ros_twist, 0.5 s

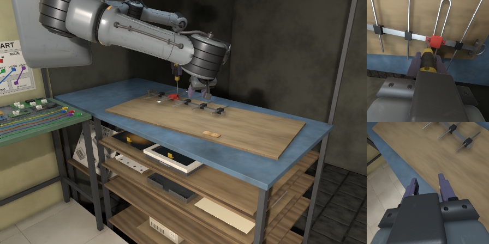R 501 91 212, 0 71 -71, 100 0 0, 50. L 566 575 194, 0 0 -100, -50 87 0, 33. Base. Camera 66 -1032 568, 29 88 -38, 95 -32 0

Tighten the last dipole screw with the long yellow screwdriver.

right_twist: {linear: {x: 0.000, y: 0.000, z: 0.000}, angular: {x: 0.00, y: 0.00, z: 0.00}}
right_gripper: {position: 0.050}
left_twist: {linear: {x: -0.001, y: 0.001, z: 0.000}, angular: {x: 0.00, y: 0.00, z: 2.09}}
left_gripper: {position: 0.023}
cmd_vel: {linear: {x: 0.000, y: 0.000}, angular: {z: 0.000}}
